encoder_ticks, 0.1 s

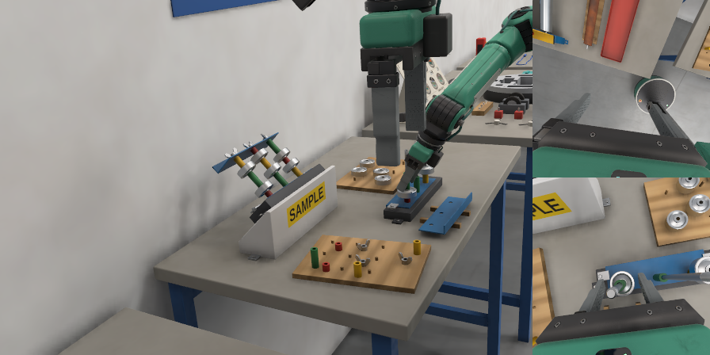R joints 90 53 -116 116 -133 60 86, 583 -272 84, 46 -5 -89, -12 -99 -1, 61. L joints 23 111 -5 103 113 -104 10, 392 580 453, 0 0 -100, 0 -100 0, 110. Torso joints 720. Base. Camera 264 1134 611, 43 -84 -32, -90 -43 -10
3073,2654,723,3365,538,2735,3027,61,2311,3307,1992,3215,3338,867,2166,110,720,0,0,2048

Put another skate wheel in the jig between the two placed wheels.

3074,2653,723,3365,539,2737,3026,61,2311,3306,1992,3215,3338,867,2166,110,720,0,0,2048
